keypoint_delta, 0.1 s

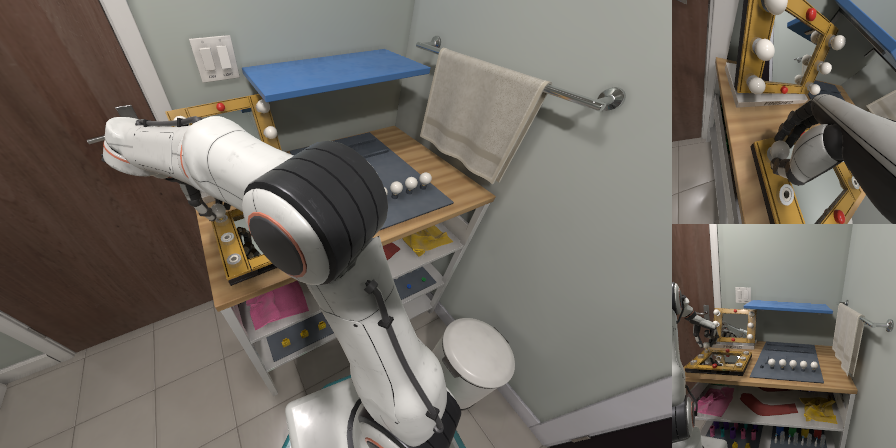R -323 495 556, -1 100 -1, 30 1 95, 29, tips 21 40 176, 34 91 178, 8 90 177, -15 60 79, -31 60 72. Base. Head -20 45. Camera 584, 0 71 71, 100 0 0

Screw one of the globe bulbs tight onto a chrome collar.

R498499502497501518510500481t501505499i499498499m500499499r500500500l501500500 B500500500 E500500
